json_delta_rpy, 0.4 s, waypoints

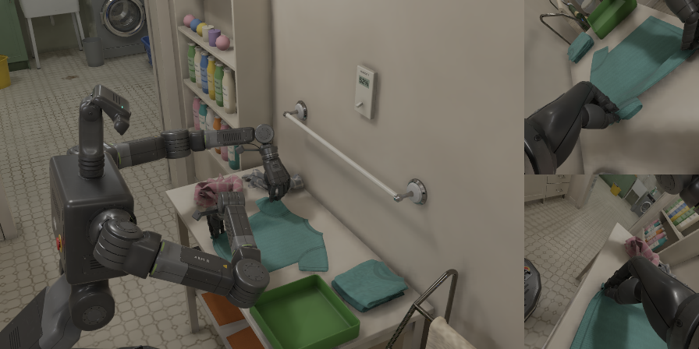R 400 68 777, 0 9 -100, 0 100 9, 0, tips 14 40 125, 21 52 126, 4 51 125, -12 47 122, -28 49 109. L 640 122 814, 0 9 -100, 0 100 9, 0, tips 15 -41 125, 22 -52 126, 3 -50 125, -12 -47 122, -28 -49 109. Base. Camera -72 -1310 1841, 37 78 -50, 90 -44 -2

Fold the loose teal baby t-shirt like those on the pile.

{"right": {"position": {"x": 0.5, "y": -13.3, "z": 9.7}, "rotation": {"roll": 3.3, "pitch": 0.1, "yaw": -0.1}, "thumb": {"thumb_x": 4.3, "thumb_y": 34.1, "thumb_z": -16.6}, "index": {"index_x": -1.7, "index_y": -19.7, "index_z": -8.7}, "middle": {"middle_x": 0.6, "middle_y": -8.5, "middle_z": -4.2}, "ring": {"ring_x": 0.0, "ring_y": 0.1, "ring_z": -0.1}, "little": {"little_x": 0.1, "little_y": 0.8, "little_z": 0.0}}, "left": {"position": {"x": -0.2, "y": -40.6, "z": 24.9}, "rotation": {"roll": 0.3, "pitch": 0.0, "yaw": 0.0}, "thumb": {"thumb_x": 4.2, "thumb_y": -34.1, "thumb_z": -16.5}, "index": {"index_x": -3.8, "index_y": 20.6, "index_z": -9.2}, "middle": {"middle_x": 2.3, "middle_y": 8.6, "middle_z": -4.0}, "ring": {"ring_x": 0.0, "ring_y": -0.7, "ring_z": 0.0}, "little": {"little_x": 0.1, "little_y": -0.8, "little_z": 0.0}}, "base": {"forward": 0.0, "left": -0.1, "turn_left": 0.0}}
